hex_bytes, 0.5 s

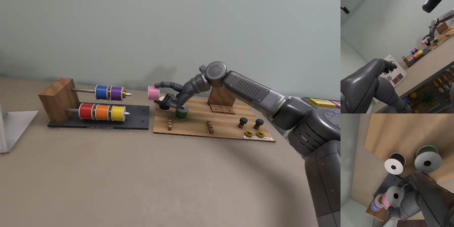R -13 270 485, -100 2 3, 2 100 1, 33, tips 16 14 125, 15 79 125, 6 45 62, -10 42 56, -22 42 51. L -323 104 -181, 2 87 50, -3 50 -87, 96, tips 15 12 123, 21 -106 124, 4 -106 125, -13 -107 122, -28 -104 102. Base. Head -24 20. Camera 1171, 8 59 80, 99 -13 0

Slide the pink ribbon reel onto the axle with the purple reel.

80B89294D81380D80AD1A8008008008008008008008008008008008008008008007FC8077FD800800800000800800800800800800800800800800800800800800800800800800800800
